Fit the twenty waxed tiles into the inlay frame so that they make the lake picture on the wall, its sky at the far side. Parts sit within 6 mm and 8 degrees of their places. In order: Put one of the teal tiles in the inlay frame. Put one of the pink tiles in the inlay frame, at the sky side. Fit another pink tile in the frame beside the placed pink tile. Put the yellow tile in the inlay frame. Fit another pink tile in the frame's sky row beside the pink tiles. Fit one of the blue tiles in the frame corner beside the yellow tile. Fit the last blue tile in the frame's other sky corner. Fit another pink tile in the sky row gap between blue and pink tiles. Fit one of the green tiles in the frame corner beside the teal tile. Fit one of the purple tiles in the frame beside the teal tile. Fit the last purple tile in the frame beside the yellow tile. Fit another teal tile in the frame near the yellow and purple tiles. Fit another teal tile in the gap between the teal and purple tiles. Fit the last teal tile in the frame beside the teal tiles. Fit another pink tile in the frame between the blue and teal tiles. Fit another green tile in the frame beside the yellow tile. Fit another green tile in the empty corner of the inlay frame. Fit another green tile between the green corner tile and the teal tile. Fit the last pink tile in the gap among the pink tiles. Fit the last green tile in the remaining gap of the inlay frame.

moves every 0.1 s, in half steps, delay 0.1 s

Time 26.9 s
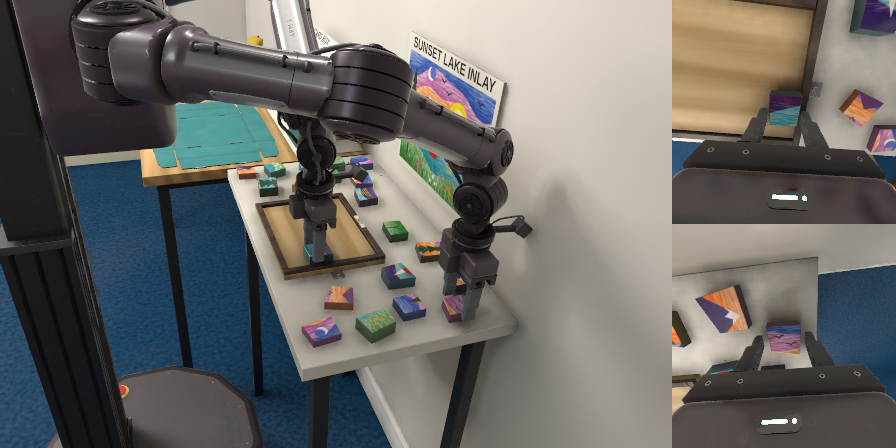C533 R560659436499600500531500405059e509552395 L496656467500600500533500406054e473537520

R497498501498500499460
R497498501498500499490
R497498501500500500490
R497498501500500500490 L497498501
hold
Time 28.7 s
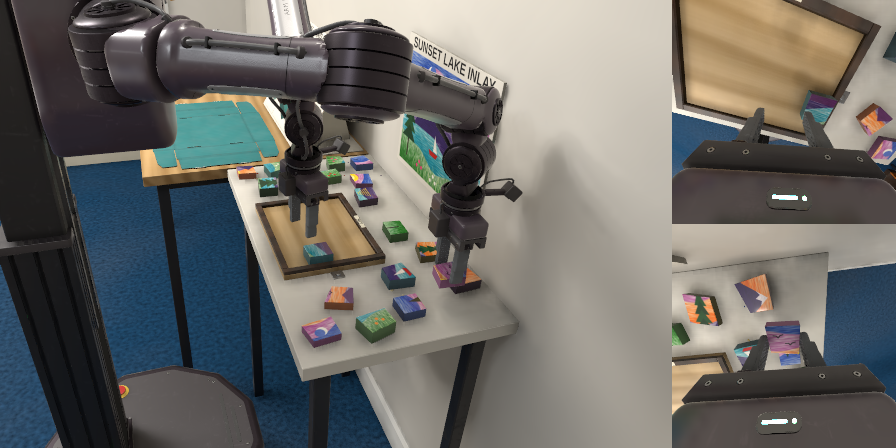C533 R553646444500600500531500405044e508545393 L488650482500600500556500417055e471532534

R436498579500498500500 L441500611500446500500
R436498577500498500500 L441500611500446500500e448508611
R436498577502498501500 L441500611500444500500e428528625
R438500580502498501500 L441500611500444500500e406550632
R437498582500496500500 L441500611500446500500e386556625
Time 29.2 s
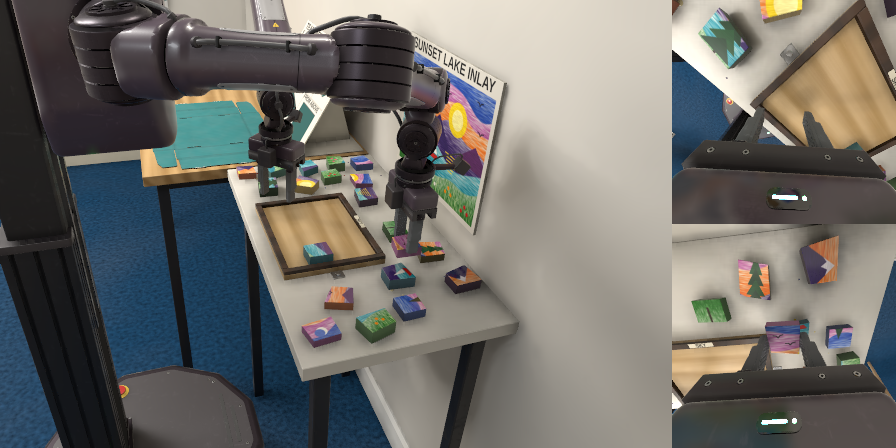C533 R537646465500600500533500405044e511546402 L473650513501600500590499457055e458534566

R437498582 L441500613502446501500e368552608
R436500579500498500500 L441500613502446501500e357542585
R436502577500498500500e500510570 L441500611500446500500e345530566
R439502576e497508573 L445502608500446500500e349520544
R446504568502498501500e493510568 L451504595500452500500e365522522
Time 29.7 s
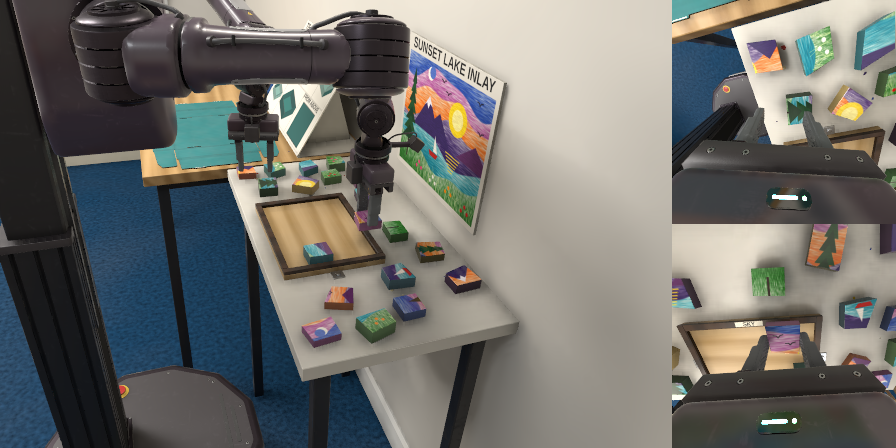C533 R520646488500600500535500406044e512548419 L457650544501600499600499508055e419546594

R455510554 L459504579502460501500e392522506
R473506535 L472502549502474501500
R488504515501498498500 L488500523502488501500
R495502502 L496498505502496501500
hold
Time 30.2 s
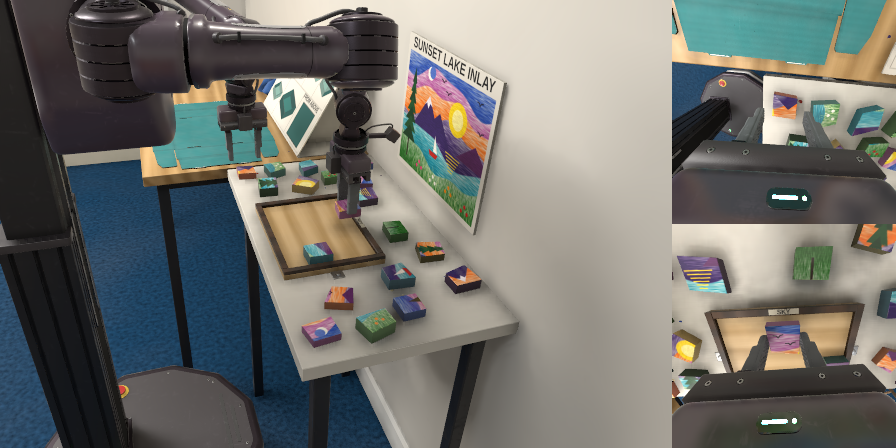C533 R511648499500600500536500407044e510550431 L449651559500600500594500534055e394550596

hold
L498500499
hold
hold
R499498496 L499498496
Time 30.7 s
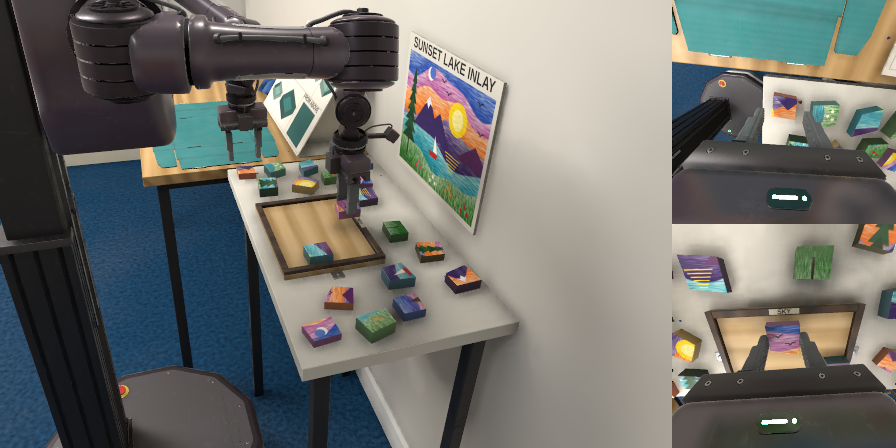C533 R511648499500600500536500407044e510551431 L449651559501600500594499534055e393550596

R500500494
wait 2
R499498497
hold
R499502497 L501504498
R499510497 L501512498
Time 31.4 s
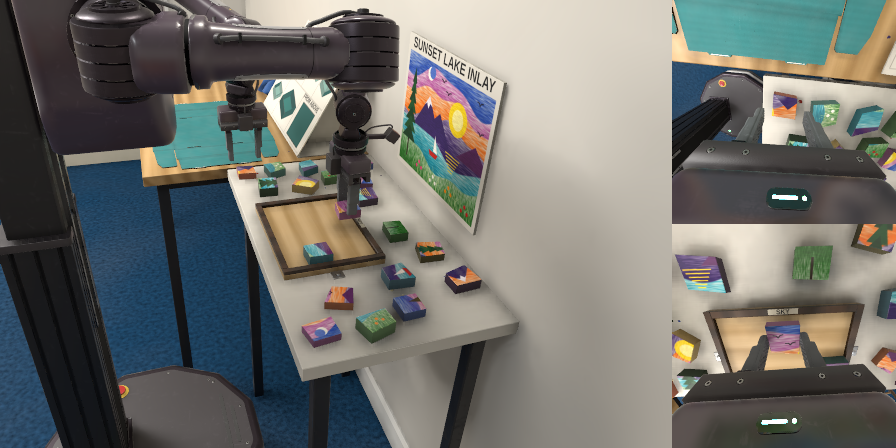C533 R511648499500600500537500407044e510551431 L449651559501600500594499534055e394550596

R499520497 L501522498
R499528497 L501530496
R499528497 L499532497
R499522497 L499526497
R499514497500500500514 L499516497500500500460
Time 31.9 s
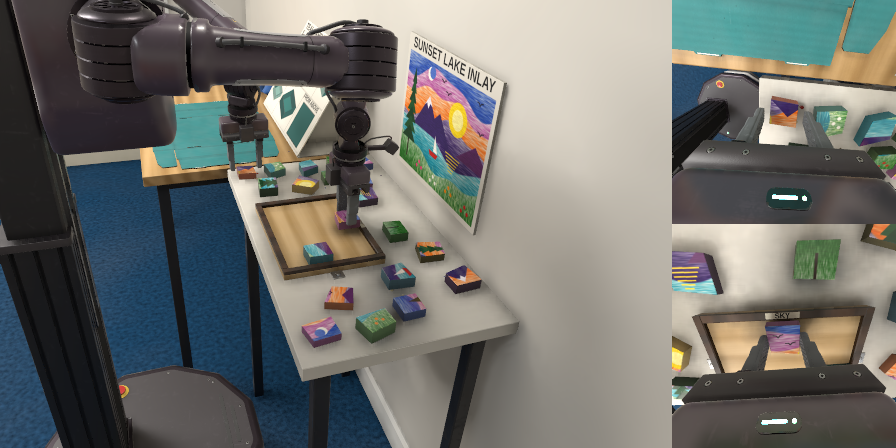C533 R511655499500600500536500407044e510554432 L450659559500600500594500534055e397552597

R499506497500500500507 L499508497500500500460
L499502497500502500460
hold
R499500497 L499498497500500500500
L499498497500498500460
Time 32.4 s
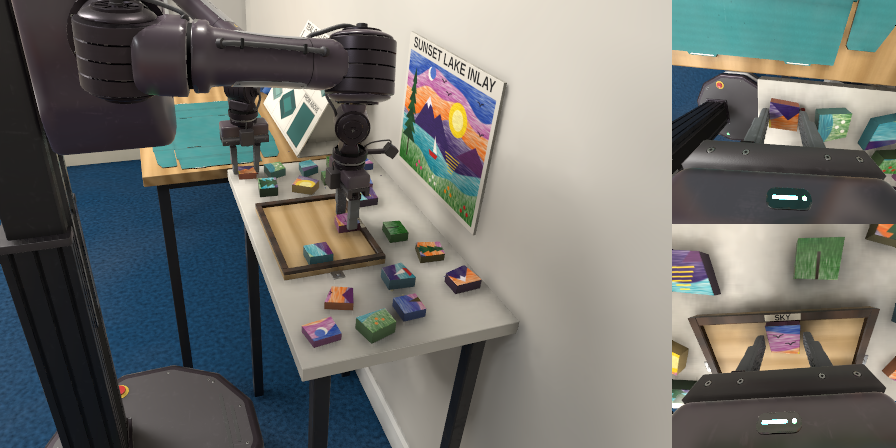C533 R511656499500600500536500407051e510555432 L450660559500600500594500533041e398552597

L498498499500500500490
L498498499500500500490
L499498497500500500490
hold
hold
R499488497 L499484497
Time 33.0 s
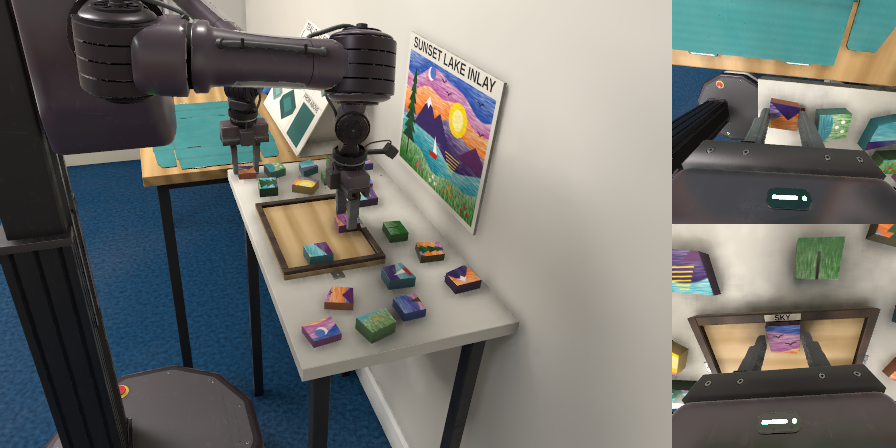C533 R511657499500600500536500407051e510555432 L450660559500600500594500533040e398552597

R499478497 L499470497
R501470498 L499454497
R504468495502500501512 L502444494500496500500
R515476488500502500500 L514450479500486500500
R530488481500504500500 L529464461502476501500
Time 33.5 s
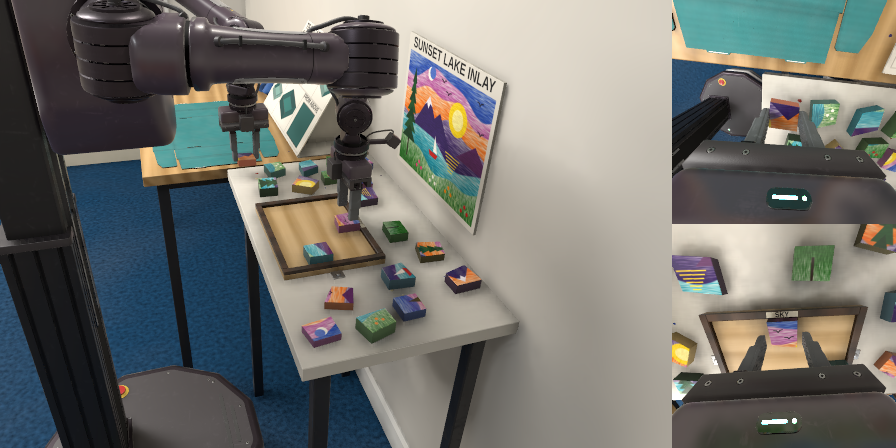C533 R512650498500600500536500407051e510553430 L450650558501600499593500536040e394550596

R545496476500506500500e502488488 L549482439502460501500
R552500472500508500500e502490488 L565494419500446500500
R555500471500508500500 L573498409500440500500
R551498469500506500500 L571498407500438500500
R551496469500506500500 L572498405499436497500
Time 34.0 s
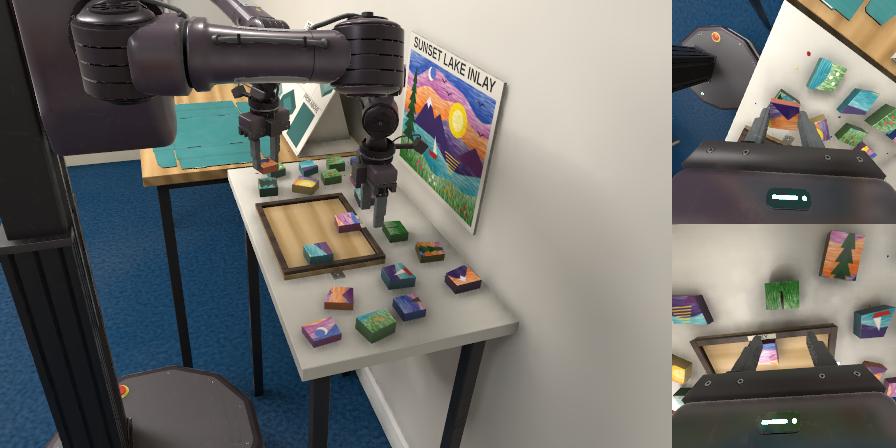C533 R526650492500600500530500405063e511550426 L466647539500600500569500573040e421550593

R551498469500508500500 L571498407499436497500e612512436
R551498471500508500500 L571498407500436500500e612492425
R553498470501506498500 L573498407500436500500e598490420
R555500471501506498500 L573500407501436498500e585500416
R552500472500508500500 L573504407501436498500e577502409
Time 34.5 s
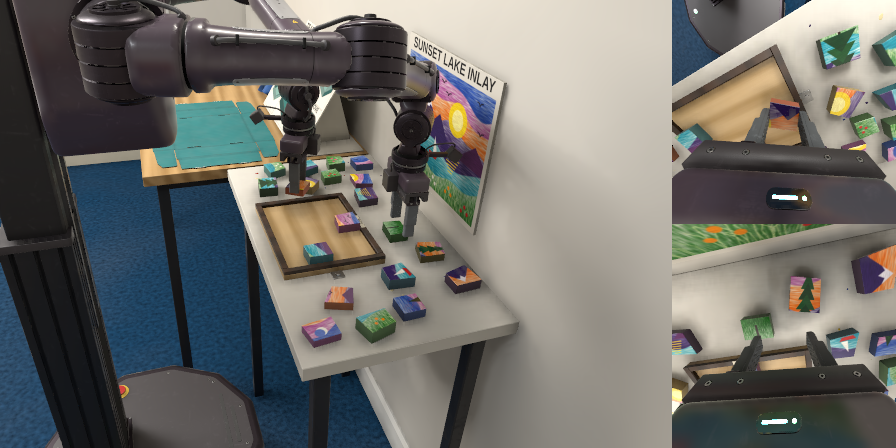C533 R541650484500600500524500403063e512550423 L487647514499600500515500599040e452550575

R545502474500506500500 L566506417499442497500e562508414
R538500477501504498500 L555506430499452497500e545514427
R524500487501504498500 L533504454498468499500e525514454
R508502494 L514504479500484500500
R502498501 L504500495
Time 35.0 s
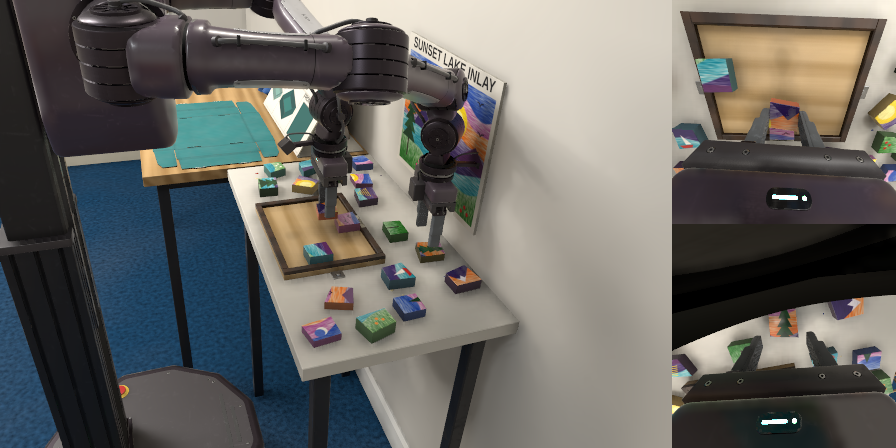C533 R551651478500600500519501402063e512551422 L501649495500600500472500596040e466552555

hold
L497498501
hold
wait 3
R496498501 L497498503
hold
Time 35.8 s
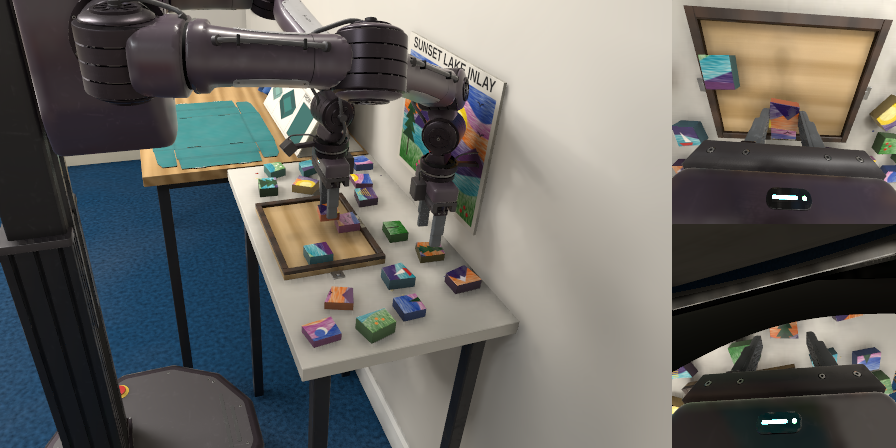C533 R552651479500600500519500402063e512551423 L502649495500600500471500596040e467553554

hold
hold
R496508499 L497506501500498500500
R496518499 L496516501
R497528501 L496526501
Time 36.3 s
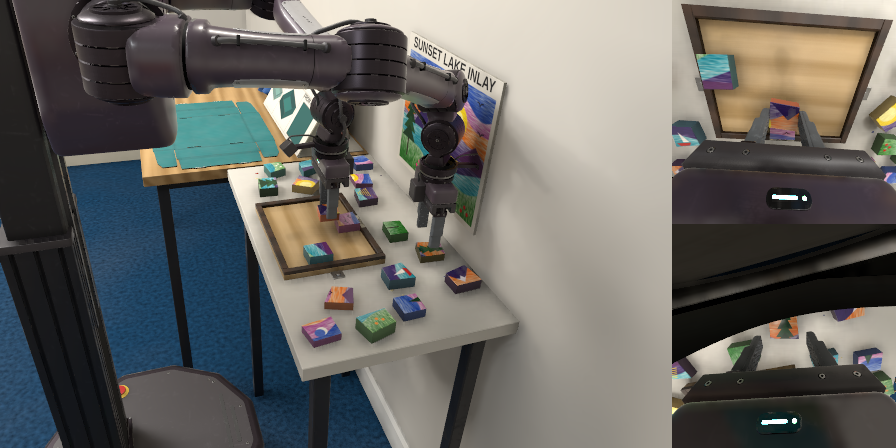C533 R551652479500600500519500402063e512551423 L502650495500600500470500595040e467553554

R497534501 L498530499
R496530501 L498526499
R496522499500500500460 L497518501499500497514
R498510499500500500460 L497508501499500497506
R498504499500500500460 L497504501500500500500
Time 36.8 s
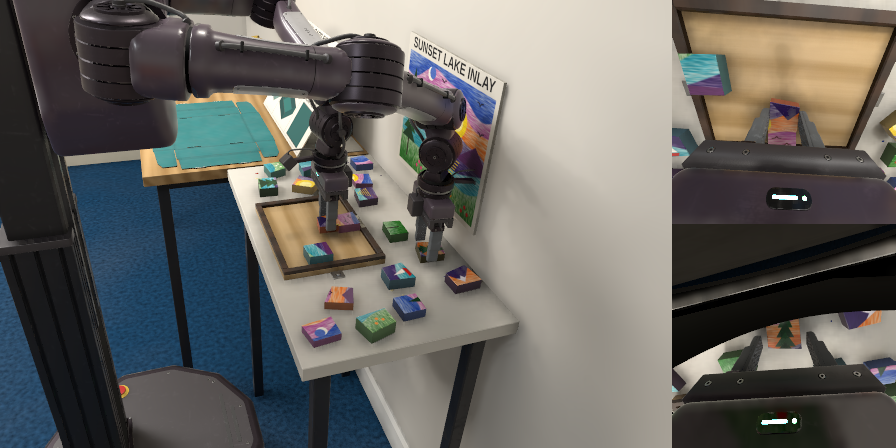C533 R551660479500600500519500402063e511556425 L502657495500600500470500595040e467557553

hold
R496500499500500500460
R496498501500500500490
R496498501500500500490
R498498499500500500490
R498498499
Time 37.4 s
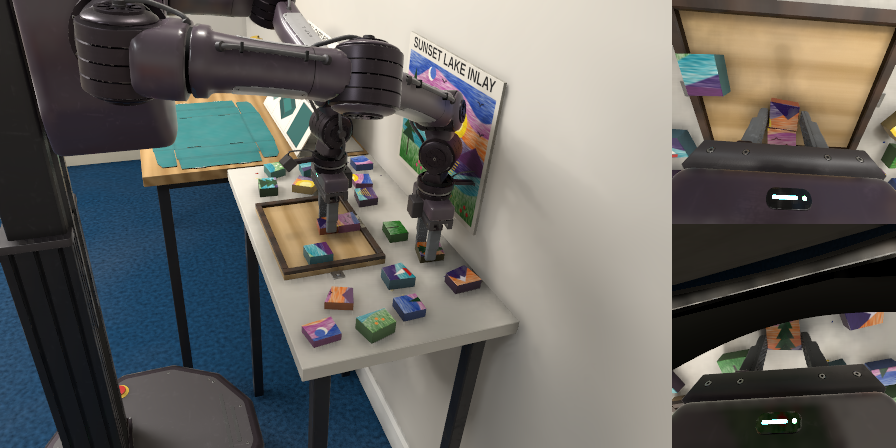C533 R551660479500600500519500402048e511557425 L502657495500600500470500595046e467557553

hold
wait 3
R496484499 L496488499
R496470499 L497478501
R496454501 L499468504500498500500
R490446503e503470499 L499466515500492500513
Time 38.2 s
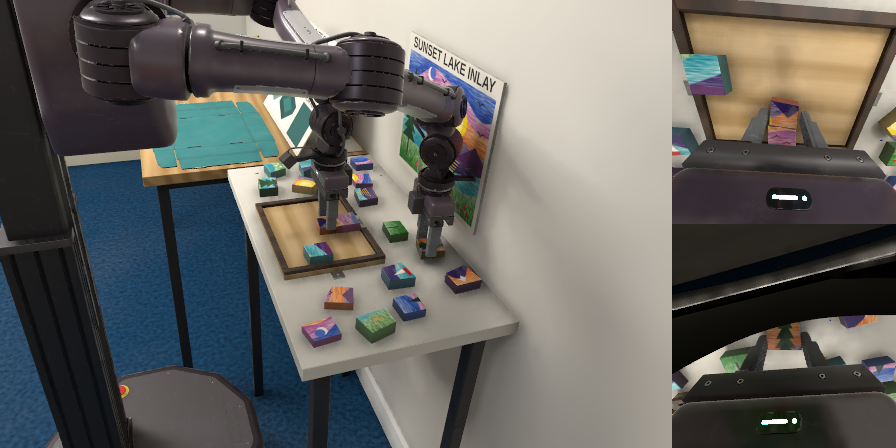C533 R552657479500600500519500402048e511555424 L501655495500600500470500595046e467556554

R476448513500498500500e503472499 L503474546500478500500
R457464525500496500500e503480503 L506488579500462500500
R431482544498494499500 L512496608500446500500
R407492558498490499500 L515498624500436500500
R394498564500490500500 L520498624500432500500
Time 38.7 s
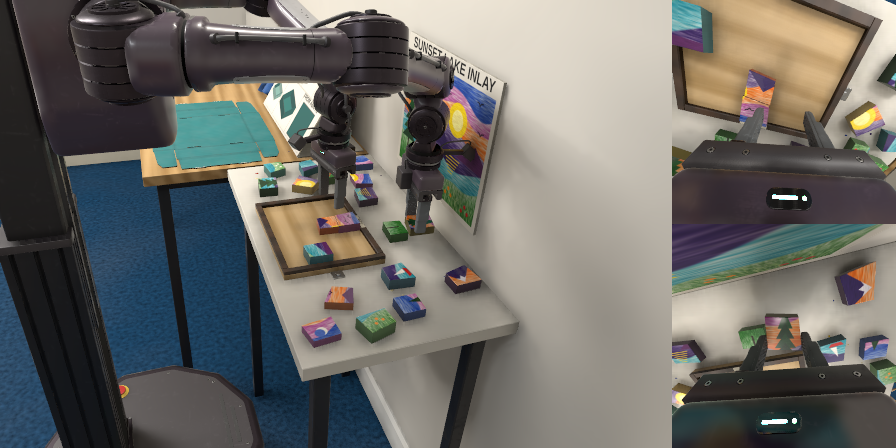C533 R543647484500600500522500402048e512549423 L504650511500600500445500583059e460554565

R394498564500490500500 L524498612500432500500
R395500562500490500500e492506552 L529498597500432500500
R395500562502490501500e489504555 L534500584501432498500
R394502564501490503500e484510562 L538500573501432498500e505498498
R395504562500490500500e478514569 L540500561500432500500e515490486
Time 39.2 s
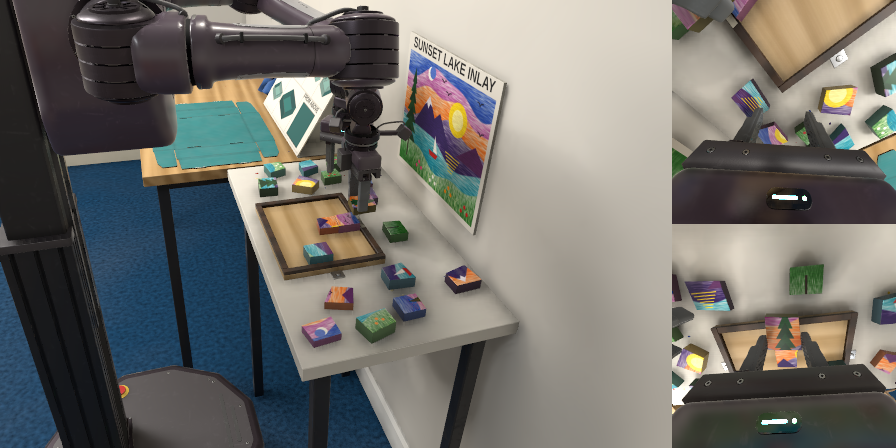C533 R514647502500600500532500405048e510550434 L511650541500600500405500532059e451555576

R404506555500490500500e475516565 L540500548500440500500e522498480
R420506546502492501500e477514558 L535500538502450501500
R449506529e483510534 L522502521503466499500
R473504511500498500500e490508518 L510500508501482498500
R489500502e495508509
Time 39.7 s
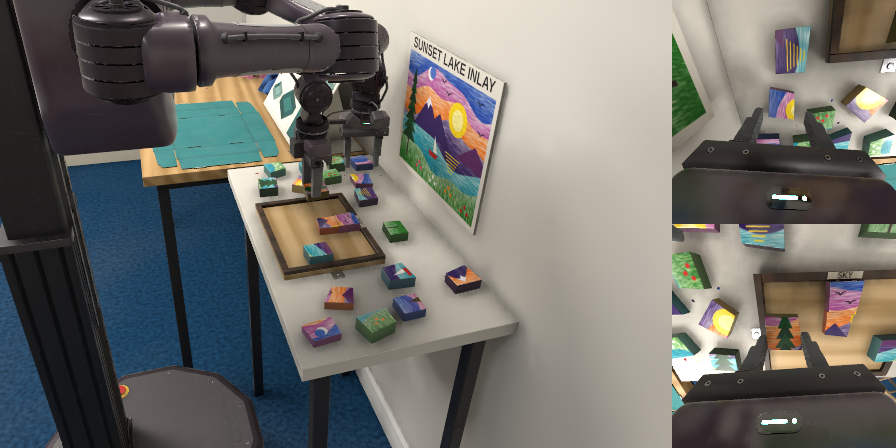C533 R491649517500600500538500408048e504553449 L521651554500600500402500481059e454555572

L499498497
L499498497
hold
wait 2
L498498495
R499498496
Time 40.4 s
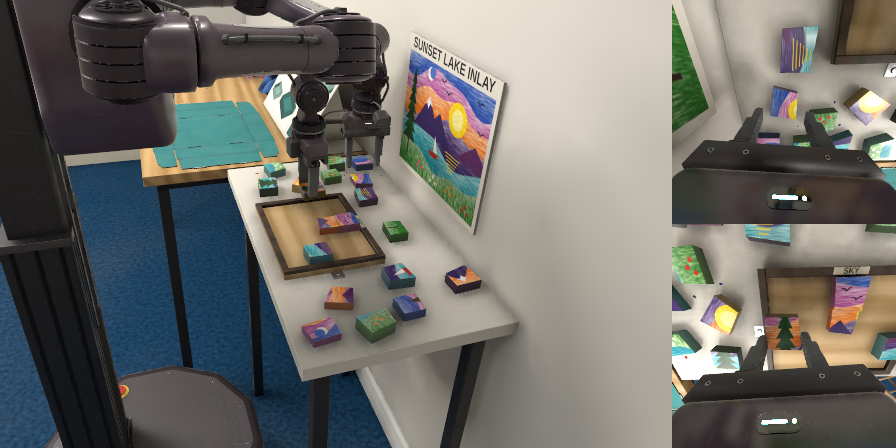C533 R490649517500600500539500408048e504554450 L522651554501600500402500479059e454555572

L498498495
hold
hold
R499500497
R499504497 L499502497
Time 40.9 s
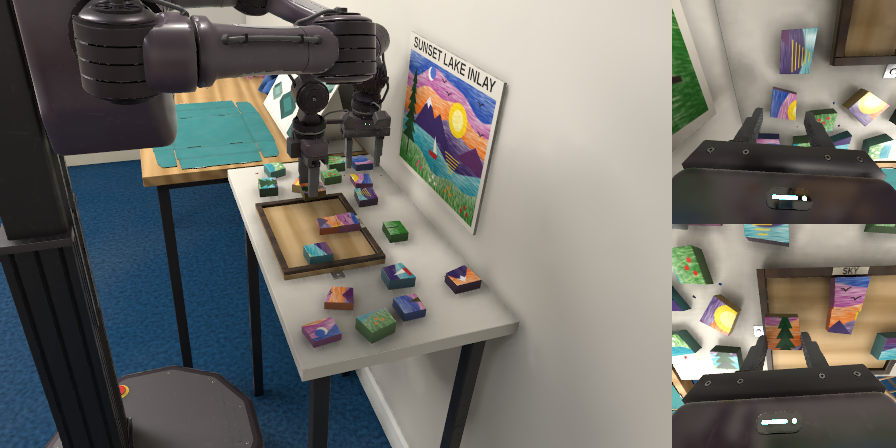C533 R490649517500600500539500408048e504554449 L522651554500600500402500479059e454555572

R499510496 L499512497500498500500
R499518496 L499524497
R499528497 L498532499502498501500
R499530497 L498534499
R499522497 L499528497
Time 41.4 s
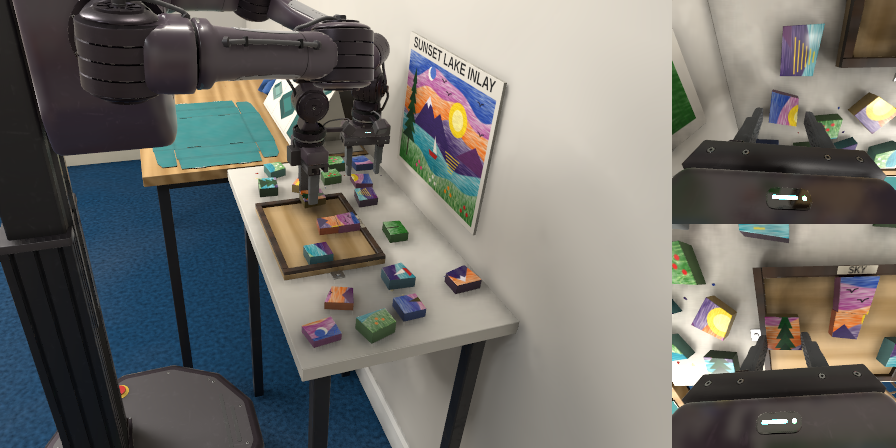C533 R490654517500600500539500408048e503557450 L522657554500600500403500477059e455558571

R499514497500502500515 L499516497500500500460
R497506497500502500506 L496506499500500500460
L496500499501500498460
R499500497
L499498497500500500460
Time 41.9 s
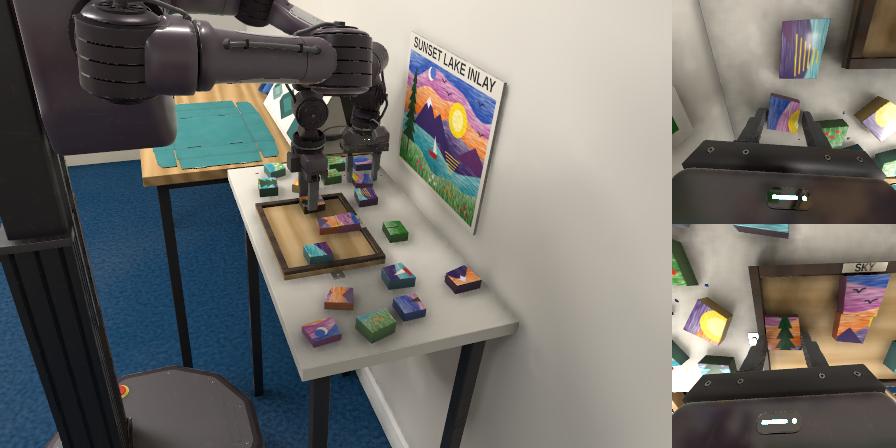C533 R490657517500600500538500408048e503559450 L522660554500600500403500477046e456560570

L499498497500500500490
L499498497500500500490
L499498497500500500490
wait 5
R499488497 L499486497
R499476497 L499470497
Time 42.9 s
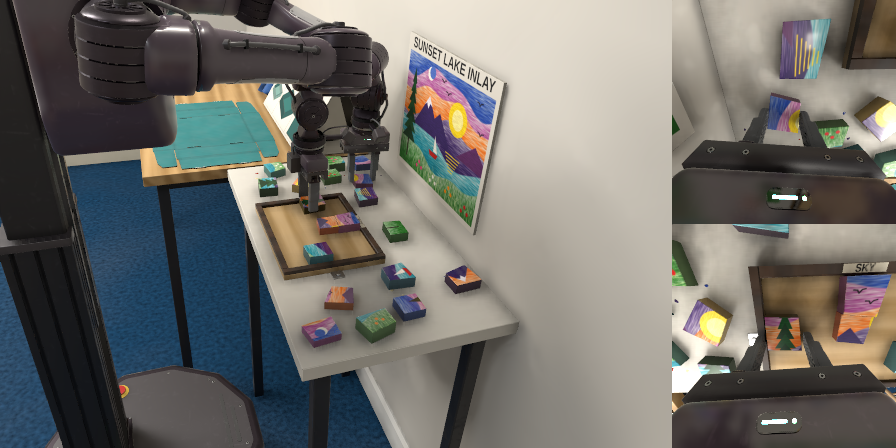C533 R490657517500600500538500408054e503559450 L522660554500600500403500477044e456560570

R500468494 L497454497
R505466485500500500504 L496446492
R520474462e520480462 L495450479500498500500e505470498
R536486434e526482439 L495464460e514470490
R552496408500502500500e531488413 L494480434500496500500e522474480
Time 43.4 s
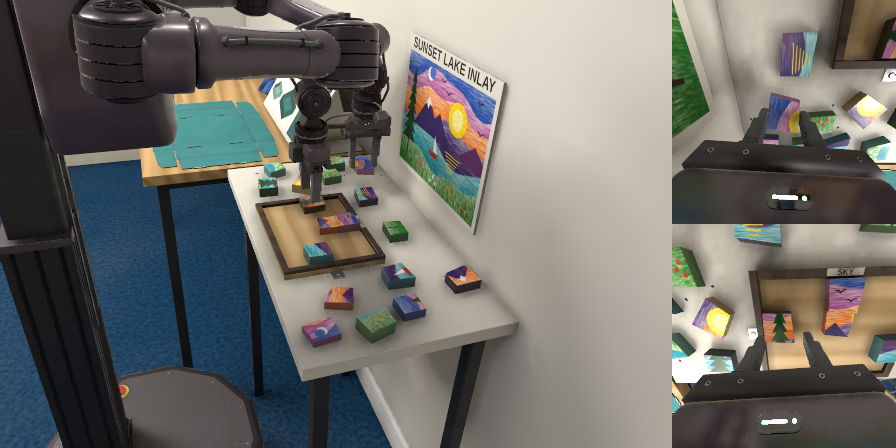C533 R493650513500600500538500408054e505555446 L522649552501600500403501477044e455554572

R562498392e528488397 L492492414499494502500e528484470
R564500387e521488393 L490498403500494500500e529496466
R564500387500502500500e513488397 L488500402500494500500
R563498389e503488395 L487498404500494500500e528500457
R564498387500502500500e496488397 L489498405500494500500e533496450
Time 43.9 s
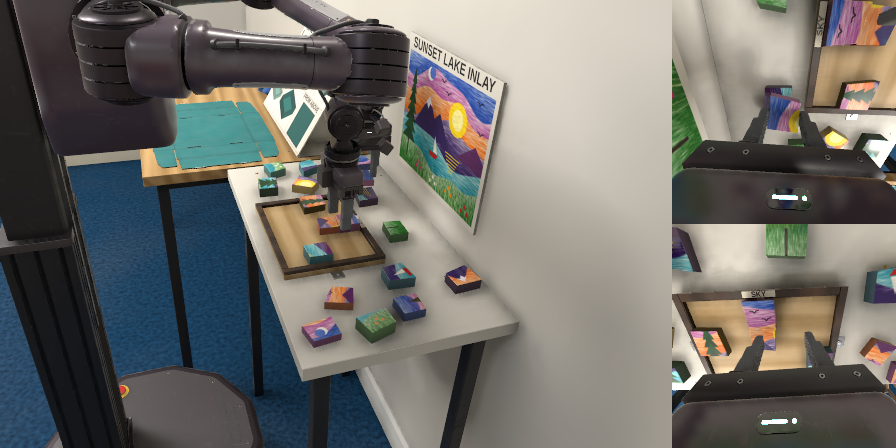C533 R509650485500600500537500407058e512551418 L520647530500600500404500472044e460551565

R566498387500502500500e487486404 L490498403500494500500e532500446
R564500387e482490413 L488500402500494500500e530510445
R564500387498502499500e478492420 L490502403498494499500e530502441
R562502391e475496432 L489504407498494499500e527494435
R556502401500502500500e477496445 L489506418500494500500
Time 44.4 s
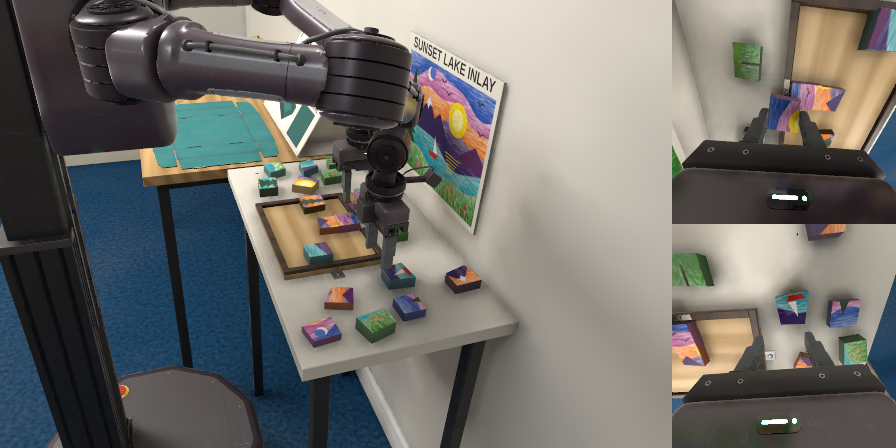C533 R528650454500600500535500406058e508547390 L517648503500600500406500466044e468550551

R548502417500502500500 L491506429500494500500
R530502447 L493506455
R513500475 L495504479
R505498493 L498500495
hold
